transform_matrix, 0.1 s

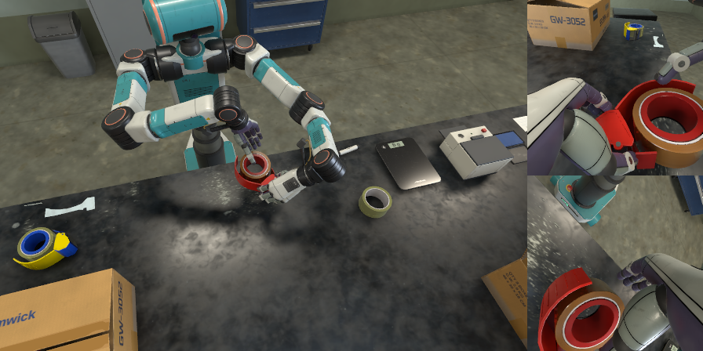R 500 119 159, 55 30 -78, -84 17 -52, 93, tips 14 -12 121, 21 106 118, 4 108 122, -12 108 118, -28 104 97. L 597 148 117, -58 -23 -78, -45 89 7, 50, tips 16 -14 123, 20 -79 123, 3 -79 123, -12 -74 120, -28 -75 108. Camera 1098 -21 946, -54 16 -83, 26 97 2
right matrix: 0.018 -0.838 0.545 0.500 -0.939 0.173 0.297 0.119 -0.344 -0.518 -0.784 0.159; gripper: 0.093; thumb: 0.014 -0.012 0.121; index: 0.021 0.106 0.118; middle: 0.004 0.108 0.122; ring: -0.012 0.108 0.118; little: -0.028 0.104 0.097
left matrix: -0.682 -0.450 -0.577 0.597 -0.394 0.890 -0.229 0.148 0.617 0.071 -0.784 0.117; gripper: 0.050; thumb: 0.016 -0.014 0.123; index: 0.020 -0.079 0.123; middle: 0.003 -0.079 0.123; ring: -0.012 -0.074 0.120; little: -0.028 -0.075 0.108

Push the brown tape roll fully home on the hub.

right matrix: 0.109 -0.775 0.622 0.493 -0.943 0.118 0.311 0.115 -0.315 -0.620 -0.719 0.164; thumb: 0.015 -0.013 0.121
left matrix: -0.606 -0.496 -0.621 0.594 -0.426 0.863 -0.273 0.154 0.671 0.099 -0.734 0.117; gripper: 0.035; thumb: 0.019 -0.053 0.108; index: 0.021 -0.056 0.119; middle: 0.004 -0.064 0.119; ring: -0.012 -0.070 0.119
